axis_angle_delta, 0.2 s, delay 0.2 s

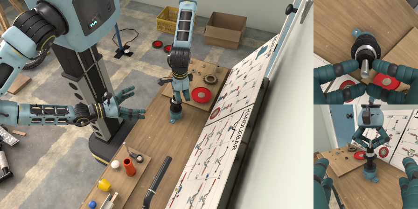R 320 -133 173, 63 76 -17, 77 -64 -1, 112, tips 19 -66 131, 19 66 131, -19 66 131, -19 -66 131. L 454 -3 135, 1 0 -100, -63 78 -1, 16, tips 19 16 109, 19 -17 109, -19 -8 105, -19 8 105. Base. Camera 706 -572 905, -33 51 -80, 88 48 -7

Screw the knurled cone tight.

right position: 0.0 0.0 0.0; thumb: 0.0 0.0 0.0; index: 0.0 0.0 0.0; middle: 0.0 0.0 0.0; ring: 0.0 0.0 0.0
left position: -0.8 0.5 -0.1; rotation: 0.00 0.00 1.00 29.0; gripper: 3.3; thumb: 0.0 1.0 0.0; index: 0.0 -0.8 0.0; middle: 0.0 -1.5 0.3; ring: 0.0 1.5 0.3
base: 0.0 0.0 0.0
